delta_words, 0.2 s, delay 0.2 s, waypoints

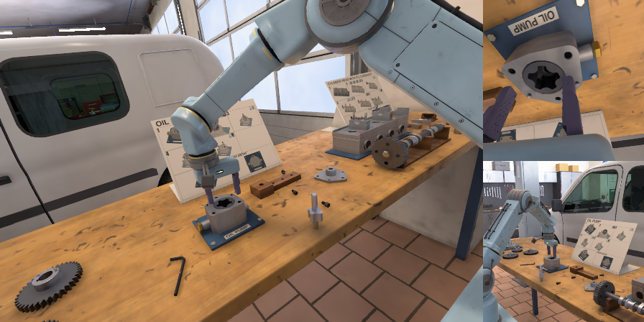R -115 262 479, -1 100 0, -91 -1 -42, 61. Base. Camera 351, -6 35 94, 99 16 0

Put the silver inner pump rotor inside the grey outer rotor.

R right 37 up 26 near 8 tipaway 0 close 36 B500499500
